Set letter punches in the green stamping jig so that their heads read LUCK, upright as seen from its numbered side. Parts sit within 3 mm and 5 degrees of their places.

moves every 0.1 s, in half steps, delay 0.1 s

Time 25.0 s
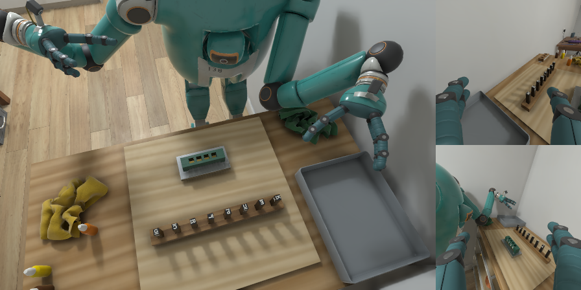C563 R431603360596507471475469408126t500425646i512574647m488574647e391660417 L571614308455529415416519551126t500575645i512426647m488426647e549653373

hold
B499498502
B498493506
B496486511
B495478515
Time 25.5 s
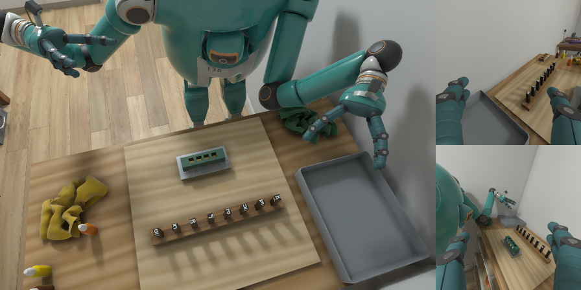C563 R430603360596507472476469408126t500425646i512574647m488574647e390660416 L571614309456529415415519550126t500575645i512426647m488426647e549653374

B493473520
B492469523
B492467524
B492467524
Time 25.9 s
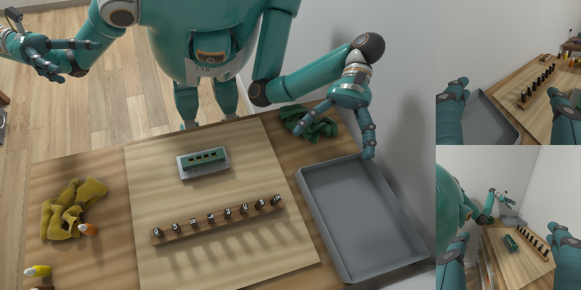C563 R422603355597507478482469407126t500425646i512574647m488574647e380660410 L566614314462529412413519545126t500575645i512426647m488426647e541653376

B492469524
B493472522
B494477518
B496482513
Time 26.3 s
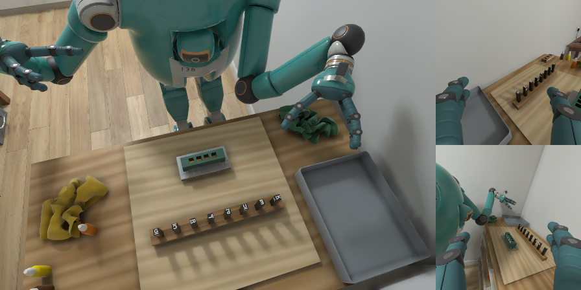C563 R414603350599507485487469406126t500425646i512574647m488574647e367660401 L560614318467529410410519539126t500575645i512426647m488426647e530653379

B497489508
hold
hold
hold
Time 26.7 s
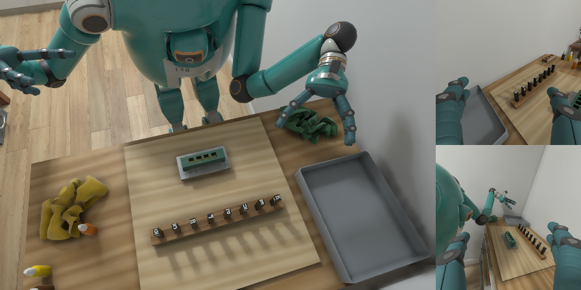C563 R411603348599507487490469405126t500425646i512574647m488574647e363660398 L558614320470529409409519536126t500575645i512426647m488426647e526653380

hold
hold
hold
hold
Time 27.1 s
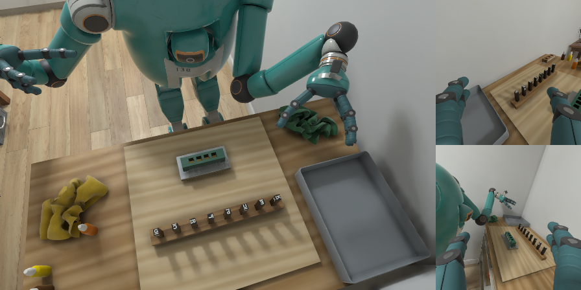C563 R411603348599507487490469406126t500425646i512574647m488574647e363660398 L558614320470529409409519537126t500575645i512426647m488426647e527653380

R502500498t500501500i500499500m500499500 L502500500
R506504490t500509500i500491500m500491500 L506498494502498500500
R513508477502498502500t500512500i500488500m500488500 L513494489506496500500e526498495
R528516453504496506500t500511500i500489500m500489500 L523488479514492501500e548492490
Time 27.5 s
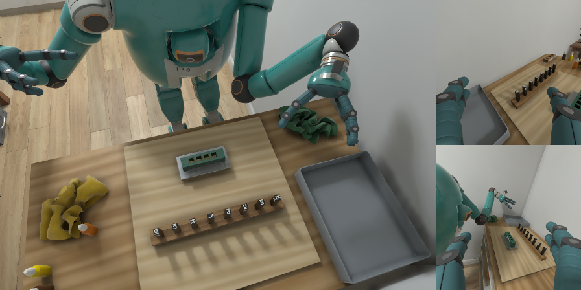C563 R412604347599507487490469405121t500430646i512568647m488568647e363660397 L559614319471530409408519536126t500575645i512426647m488426647e527652380

R541522434506494508500t500508499i500490499m500490499 L533484469522488501500e565480483
R552528416508494510500t500507500i500489500m500489500 L544478462532484501500e599470485
R558532405509492514500t500506500i500489500m500489500 L550476456540480502500e634462494
R563534401511490517500t500506500i500488500m500488500 L552476454542476502500e644442499
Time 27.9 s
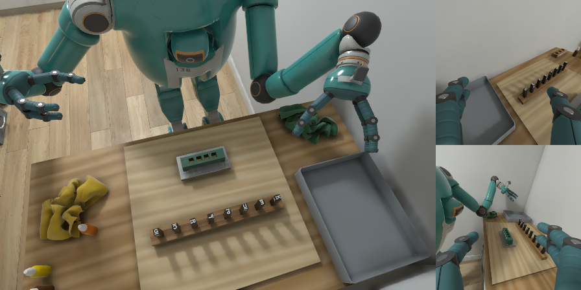C563 R420608334599513492496473404099t500441646i512556647m488556647e363658387 L566611313477544413406513531126t500575645i512426647m488426647e542649377

R563534399511490519500t500507500i500489500m500489500 L552478454542476504500e626424500
R561534399511492521500t500508500i500489500m500489500 L548480460534480506500e586422496
R561534399511490521500t500508500i500488500m500488500 L540480468526486505500e552430492
R563534399511490521500t500509500i500488500m500488500 L527490477516490503500e530452493
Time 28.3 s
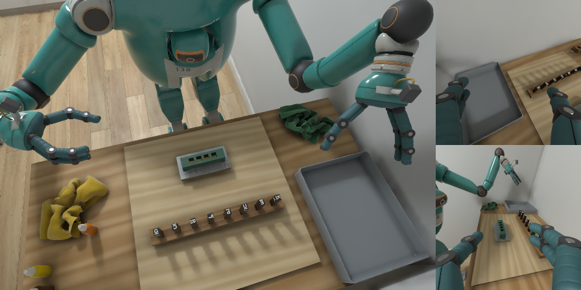C563 R436617310596528503509482402075t500450646i512541647m488541647e364649366 L579606303490570429401502515126t500575645i512426647m488426647e568633376

R563534399509490522500t500509500i500488500m500488500 L517492485508494502500e518472499
R563532399507490522500t500509500i500488500m500488500 L508496492
R563532399507490520500t500510500i500489500m500489500 L502496498500500500500
R565536399507492518500t500512500i500494500m500494500 L500500500
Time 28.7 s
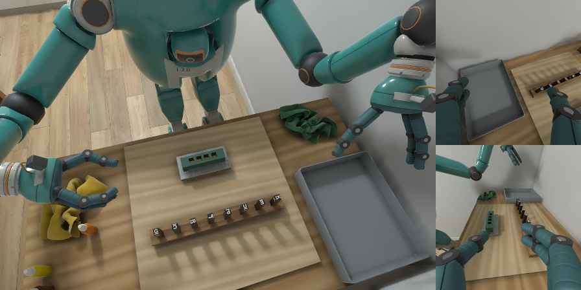C563 R449625288589542515520492402050t500460646i512527647m488527647e374638344 L582605301492574433401500512126t500575645i512426647m488426647e573626376

R565540403505492518500t500512500i500496500m500496500
R559548427503494516500t500513500i500498500m500498500
R550552452501496512500t500507498i500492498m500492498
R535546476502498508500t500503500i500499500m500499500
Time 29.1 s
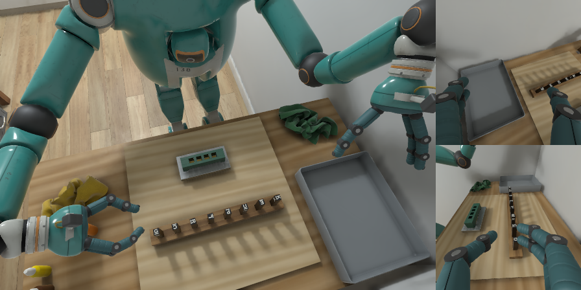C563 R462635270582552522526499404030t500475646i512522647m488522647e394627328 L582605301492574433401500512126t500575645i512426647m488426647e573626376

R520532491500498504500t500502500
R508516498
R502504500
hold
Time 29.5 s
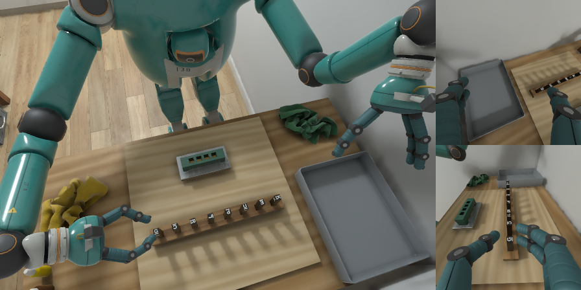C563 R465641268581554523528500404026t500477646i512521647m488521647e400627325 L582605301492574433401500512126t500575645i512426647m488426647e573626376

hold
R510502502t500503499i500498499m500498499
R524508507t500507498i500494498m500494498
R541514512500502502500t500503499i500497499m500497499
R551518512t500506498i500495499m500495499
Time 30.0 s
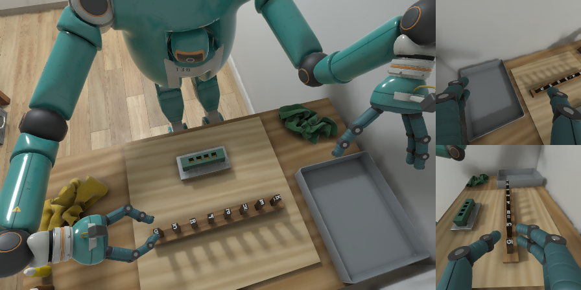C563 R468642269581554523528500404022t500480645i512519646m488519646e401628325 L582605301492574433401500512126t500575645i512426647m488426647e573626376

R547530512t500497501i500502501m500502501
R536540510e520530507
R520538505
R506528502
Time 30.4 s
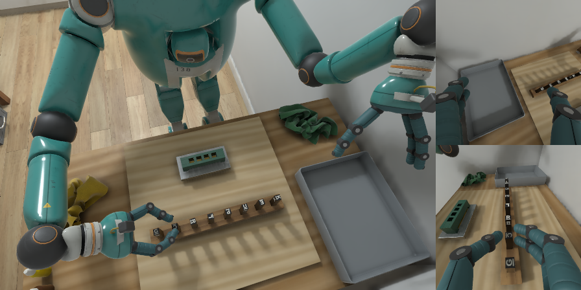C563 R478648271580555522527500404020t500481645i512518646m488518646e405633326 L582605301492574433401500512126t500575645i512426647m488426647e573626376

R500522500
R500520500
hold
hold
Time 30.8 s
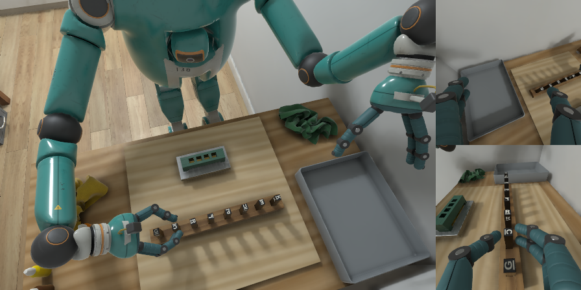C563 R478654272580555522527500404022t500479645i512519646m488519646e405636327 L582605301492574433401500512126t500575645i512426647m488426647e573626375

R500500500
hold
Rt500503500i500496500m500496500
Rt500504500
R498500500t500504500i500495500m500495500
Rt500504500i500495500m500495500
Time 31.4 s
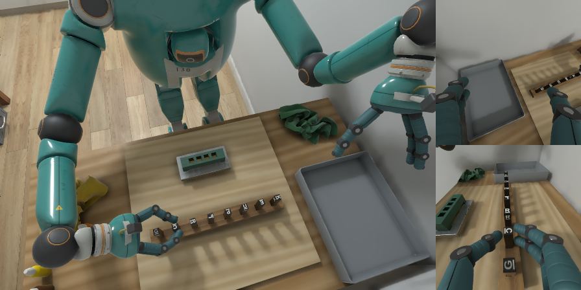C563 R478654272580555522527500404017t500482645i512516646m488516646e405636327 L582605301492574433401500512126t500575645i512426647m488426647e573626375

Rt500504500i500495500m500495500
Rt500504500i500495500m500495500
Rt500501499i500499499m500499499
Rt500506497i500496498m500495498
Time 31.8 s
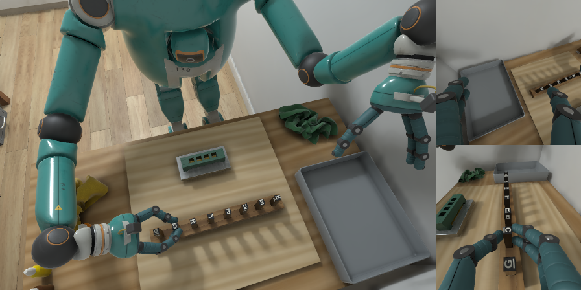C563 R478654272580555522527500404011t500485646i512513647m488513647e405636327 L582605301492574433401500512126t500575645i512426647m488426647e573626375

Rt500511495i500492496m500492496
Rt500512495i500491496m500490496
R500498500
R500488500i500491497
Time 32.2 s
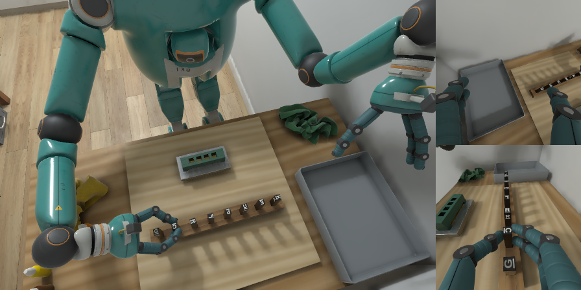C563 R478654272580555522527500404009t500486645i512512646m488512646e405636327 L582605301492574433401500512126t500575645i512426647m488426647e573626375

R500478500
R500466500
R500454502
R502430506
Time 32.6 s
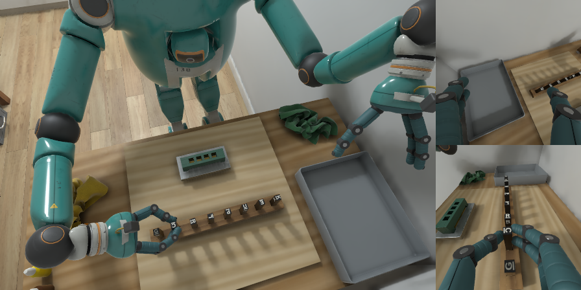C563 R478649272580555522527500404009t500486645i512512646m488512646e405634327 L582605301492574433401500512126t500575645i512426647m488426647e573626375

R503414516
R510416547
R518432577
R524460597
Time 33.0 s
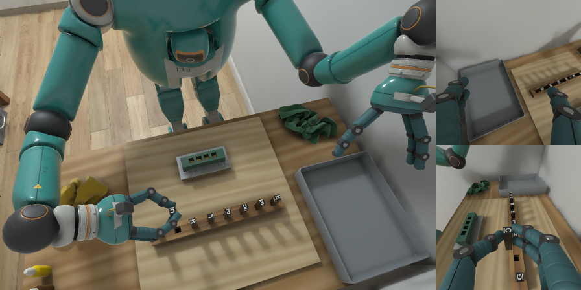C563 R480631279580555522527500404009t500486645i512512646m488512646e402629326 L582605301492574433401500512126t500575645i512426647m488426647e573626375

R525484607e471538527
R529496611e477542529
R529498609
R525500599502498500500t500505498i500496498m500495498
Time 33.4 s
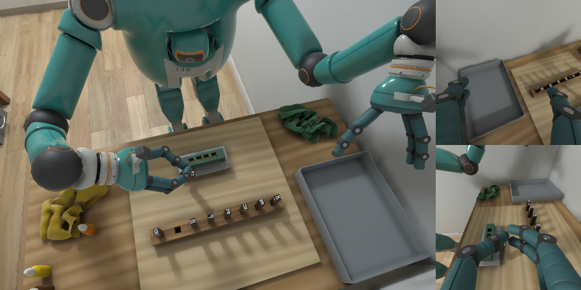C563 R486628302580555521526499403000t500494641i512505644m488505644e395636331 L582605301492574433401500512126t500575645i512426647m488426647e573626376

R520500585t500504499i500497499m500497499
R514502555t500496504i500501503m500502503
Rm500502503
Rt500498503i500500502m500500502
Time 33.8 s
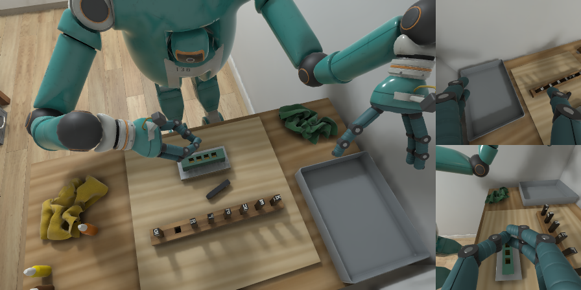C563 R490628317580555522527500404000t500494643i512505645m488506645e392640335 L582605301492574433401500512126t500575645i512426647m488426647e573626376

R500500500500500500500t500497502i500504501m500503501
R498498496498500504500t500488501i500513500m500513500
R496498490498498508500t500486500i500515500m500515500
R497496480495496516500t500489500
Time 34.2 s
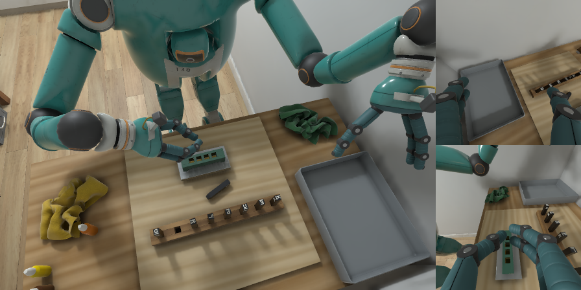C563 R490627316579557522527500404009t500486646i512512646m488512646e392640334 L582605301492574433401500512126t500575645i512426647m488426647e573626376

R497494472491494528500
R499492468486492539500
R502492466484492551500
R508494466481492557500e562394451
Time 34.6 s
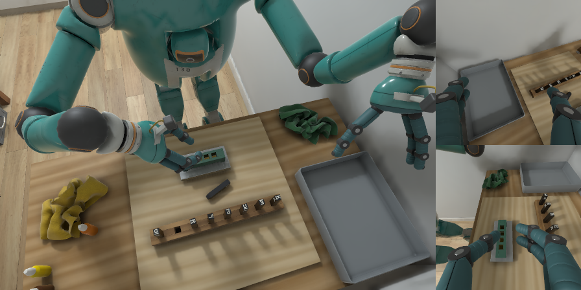C563 R489627310562575521532500405026t500478646i512521646m488521646e397629327 L582605301492574433401500512126t500575645i512426647m488426647e573626376

R515496469479490559500e566378459
R521500473479490561500e575378469
R529502479479490561500e593384482
R543510488481488561500e612396495
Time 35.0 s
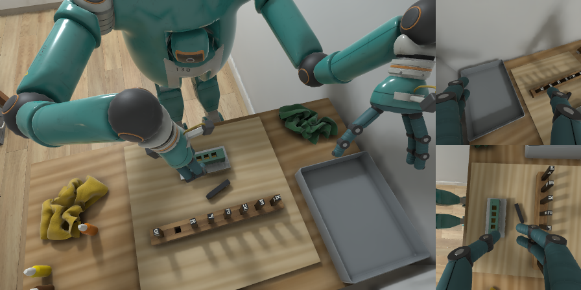C563 R491627304521597511538503408026t500478646i512521646m488521646e412604318 L582605301492574433401500512126t500575645i512426647m488426647e573626375

R552512496479484559500e628406510
R564526503482480543500e617432519
R576536507485474521500e597454524
R562550507492478500500e551488512
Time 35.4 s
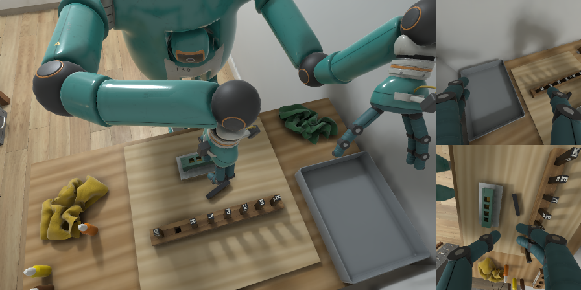C563 R503631303484599498549507413026t500478646i512521646m488521646e438585319 L582605301492574433401500512126t500575645i512426647m488426647e573626375

R538556506497484484500e502516498
R516552503501492482500
R506534500501496488500
R502522500
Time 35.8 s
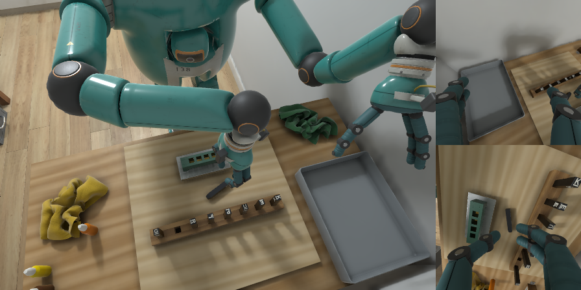C563 R511641303492599494558500418026t500478646i512521646m488521646e443585320 L582604301492574433401500512126t500575645i512426647m488426647e573626376

R500508500502500498500
hold
hold
R492496496500504498500 L494502502500506500500t500498500i500502500m500502500
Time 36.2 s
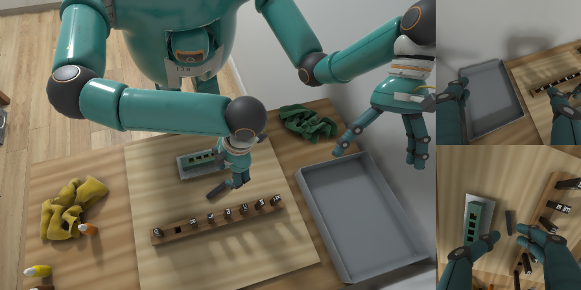C563 R511643304493600495558500419026t500478646i512521646m488521646e442587320 L582605301492574433401500512126t500575645i512426647m488426647e573626376

R485490487504508494500 L488506501502512500500t500490500i500510500m500510500e512500505
R469484479509512486500 L478510503504524498500t500488500i500512500m500512500e526496511
R455480470511520480500 L468512505504536498500t500489500i500511500m500511500e533494518
R442474459515530471500 L458514506502548498500t500492500i500511500m500511500e537488522
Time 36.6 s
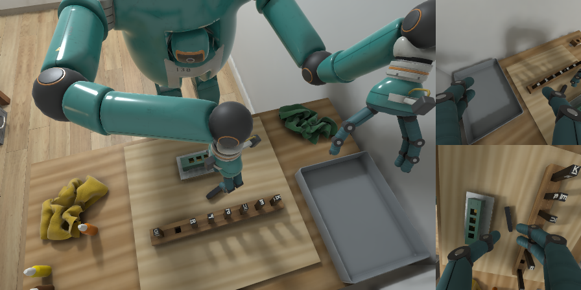C563 R506641300500600500552500415026t500478646i512521646m488521646e436588318 L578606301484576436403500525111t500565646i512437647m488437647e576626377

R432474455518536463500 L454518506500560496500t500494500i500511500m500511500e539484524
R428474453516540457500 L454520506498566492500t500495500i500511500m500511500e537478522
R428476453516544453500 L454520506496566490500t500494500i500511500m500511500e533472518
R426478453512544451500 L454516504495566488500t500493500i500511500m500511500e528464511
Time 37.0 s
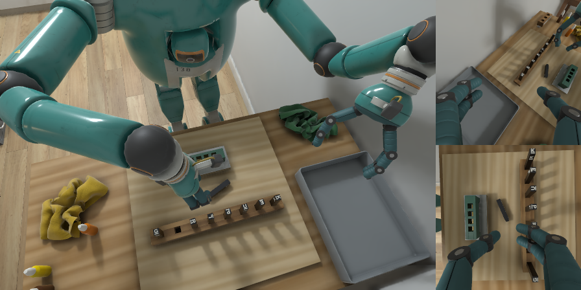C563 R492635291530595507526499403026t500478646i512521646m488521646e412590318 L568611303462577449424505564091t500557646i512449647m488449647e584622382

R426482453506544450500 L456516504493566484500t500492500i500511500m500511500e522458507
R428486455502542452500 L458514504491564482500t500492500i500511500m500511500e516454501
R428488455500540456500 L458514504491564480500t500491500i500512500m500512500e506452494
R436494459498532464500 L460516502491562476500t500491500i500512500m500512500e493460484
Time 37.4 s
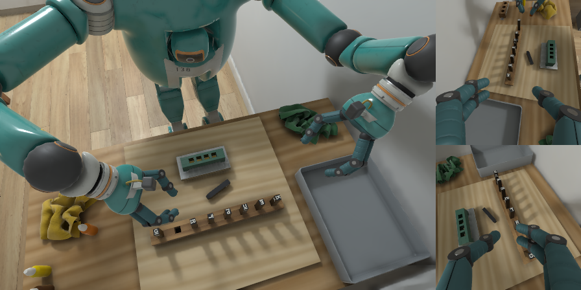C563 R477631280563578495493500400026t500478646i512521646m488521646e385594327 L558614304452581467465516592069t500548646i512462647m488462647e588613383

R450494466495524474500 L460512500489562473500t500491500i500512500m500512500e485462481
R465498474497516482500 L460514502489560473500t500490500i500512500m500512500e481466479
R477496483498510490500 L460512502489560471500t500489500i500506500m500506500e479462481
R488502491500504496500 L460514502489560471500t500488500i500505500m500505500e477464479
